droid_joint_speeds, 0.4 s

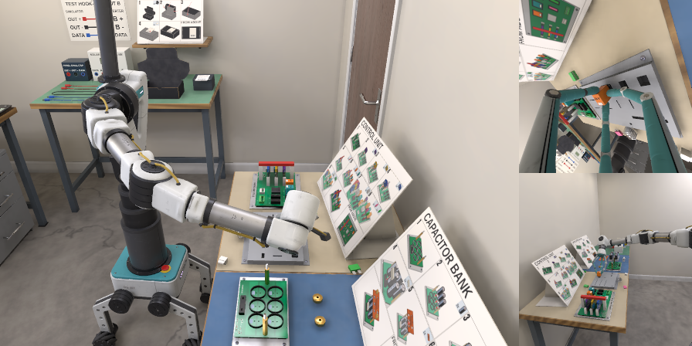R joints 86 53 -94 46 -47 88 -46, 647 -338 48, -4 65 -76, -84 -43 -32, 20, tips 0 -21 198, 7 5 198, -17 10 199. Torso joints 285. Base. Camera 651 -1263 799, -10 86 -51, 99 10 -2

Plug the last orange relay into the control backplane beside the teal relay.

[0.00, 0.02, 0.00, 0.06, -0.02, -0.04, 0.03, 0.97, 0.000, 0.000, 0.000, 0.000, 0.000, 0.000, 0.000, 0.000, 0.000, 0.000, 0.000, 0.000, 0.000]
